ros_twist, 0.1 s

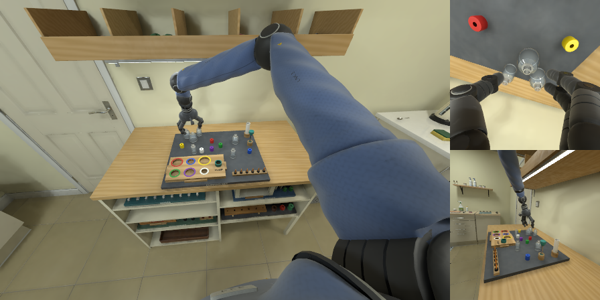R 1013 -116 114, 33 -7 -94, -3 100 -8, 83, tips 0 -54 177, 15 52 178, -15 52 178. Base. Head -20 41. Camera 138 -33 675, 70 -26 -66, -34 -94 0

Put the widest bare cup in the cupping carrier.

twist: {linear: {x: -0.005, y: 0.002, z: -0.081}, angular: {x: 0.09, y: 0.49, z: 0.05}}
gripper: {position: 0.075}
thumb: {thumb_x: 0.000, thumb_y: 0.026, thumb_z: 0.000}
index: {index_x: 0.000, index_y: -0.027, index_z: 0.000}
middle: {middle_x: 0.000, middle_y: -0.027, middle_z: 0.000}
cmd_vel: {linear: {x: 0.000, y: 0.000}, angular: {z: 0.00}}
head: {pan: 0.00, tilt: 0.00}
